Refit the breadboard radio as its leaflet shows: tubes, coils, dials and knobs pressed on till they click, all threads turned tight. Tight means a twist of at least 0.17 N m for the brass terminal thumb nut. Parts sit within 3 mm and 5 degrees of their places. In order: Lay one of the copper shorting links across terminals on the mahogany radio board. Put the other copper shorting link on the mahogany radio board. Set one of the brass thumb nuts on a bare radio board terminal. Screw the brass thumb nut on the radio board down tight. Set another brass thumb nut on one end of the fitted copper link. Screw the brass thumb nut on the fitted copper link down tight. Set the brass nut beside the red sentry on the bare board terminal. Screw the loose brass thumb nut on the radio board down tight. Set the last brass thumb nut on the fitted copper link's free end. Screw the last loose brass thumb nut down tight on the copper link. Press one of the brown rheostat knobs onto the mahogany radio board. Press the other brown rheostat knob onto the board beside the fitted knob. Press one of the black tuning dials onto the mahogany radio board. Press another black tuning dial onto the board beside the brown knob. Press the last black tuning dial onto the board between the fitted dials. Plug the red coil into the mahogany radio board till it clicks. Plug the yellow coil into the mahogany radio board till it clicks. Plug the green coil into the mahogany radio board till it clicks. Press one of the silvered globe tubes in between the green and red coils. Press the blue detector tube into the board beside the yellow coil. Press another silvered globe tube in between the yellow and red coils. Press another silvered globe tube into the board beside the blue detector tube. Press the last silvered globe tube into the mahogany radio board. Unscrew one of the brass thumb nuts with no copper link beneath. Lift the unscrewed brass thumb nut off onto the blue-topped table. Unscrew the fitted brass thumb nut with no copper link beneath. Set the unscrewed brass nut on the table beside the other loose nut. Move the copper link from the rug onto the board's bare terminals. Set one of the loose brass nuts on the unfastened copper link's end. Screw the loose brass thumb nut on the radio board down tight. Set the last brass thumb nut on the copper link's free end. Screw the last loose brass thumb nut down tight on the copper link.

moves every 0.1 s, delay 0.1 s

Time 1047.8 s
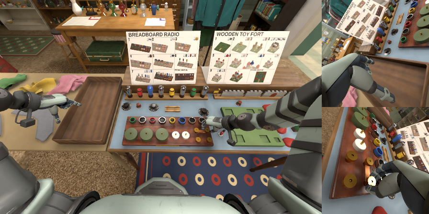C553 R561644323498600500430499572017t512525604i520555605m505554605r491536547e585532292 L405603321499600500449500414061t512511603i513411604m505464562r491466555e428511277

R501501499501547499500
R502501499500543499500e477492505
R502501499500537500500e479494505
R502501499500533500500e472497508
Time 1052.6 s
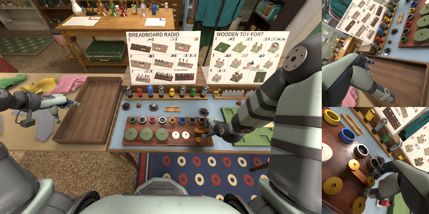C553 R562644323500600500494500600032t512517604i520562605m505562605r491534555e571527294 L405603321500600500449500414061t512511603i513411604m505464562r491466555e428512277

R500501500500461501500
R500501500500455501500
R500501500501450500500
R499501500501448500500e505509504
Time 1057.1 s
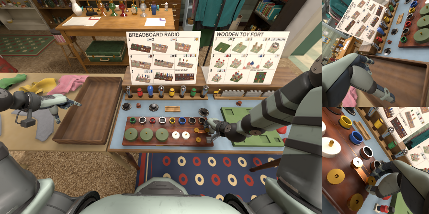C553 R561644322499600500494500600017t512525604i520555605m506554605r491536547e578528293 L405604321499600500449500414061t512511603i513411604m505464562r491466555e428512277

R502501499500531499500e461501512
R501501499500532499500e454504512
R501501499501534499500e450506511
R502501499501536499500
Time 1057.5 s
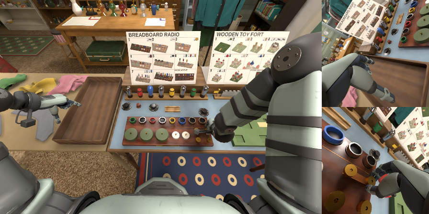C553 R561644322499600500538501592017t512525604i520555605m506554605r491536547e563528297 L405604321499600500449500414061t512511603i513411604m505464562r491466555e428511277

R502501499501539500500
R502501499500547500500
R501500499500543500500
R501500499501525500500
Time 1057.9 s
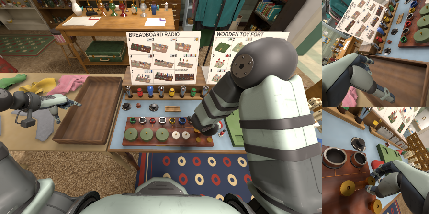C553 R562644322499600500584501555017t512524604i520555605m506554605r491536547e546531299 L405604321500600500449500414061t512511603i513411604m505464562r491466555e429512277

hold
Rt504517494r500501499
hold
R502501499499508500500t504524490i498489496m499488494
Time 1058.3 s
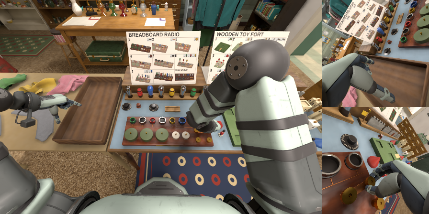C553 R561644322499600501591501543017t513524604i520555605m506554605r491536547e543532299 L405604321500600500449500414061t512511603i513411604m505464562r491466555e428512277

R502501499500524500500t504527489i498488496m499487494
R501501500500538500500t504529488i498486496m499486494
R501500500500543500500
R501501500500544500500i498487496
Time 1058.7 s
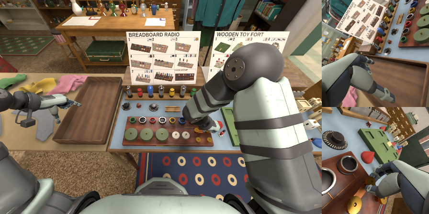C553 R562644322499600500600501505017t512524604i520554605m506553605r491537547e543534300 L405604321500600500449500414061t512511603i513411604m505464562r491466555e429512277

R501501499500544500500
R501500499500536500500t508530487m498486493
R501501499500519501500
hold
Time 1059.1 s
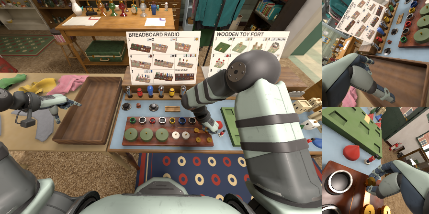C553 R562644322499600500587501451016t508524604i521552605m506553605r491537547e549540303 L405604321500600500449500414061t512511603i513411604m505464562r491466555e428511277

Rt511529488i498489496
hold
R500501499500507500500
R500501499500521500500
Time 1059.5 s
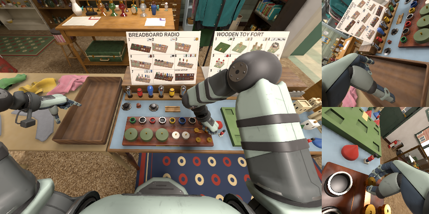C553 R562644322499600500587501450016t509524604i521552605m505553605r491537547e549540304 L405604321500600500449500414061t512511603i513411604m505464562r491466555e428512277

R501501500500532500500t511528488m499487494
R501501500500536500500
R501500500500531500500
R502500500501517500500t512526489i496488495m500489495
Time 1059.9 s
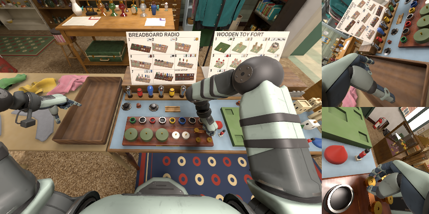C553 R561645322499600500557500418014t508526604i522553605m504552604r491537547e555544306 L405604321500600500449500414061t512511603i513411604m505464562r491466555e428512277

hold
Rt515525489i496487495
Rt515527488i497486495
R503500501500499500500t509516495i498492497m501494497
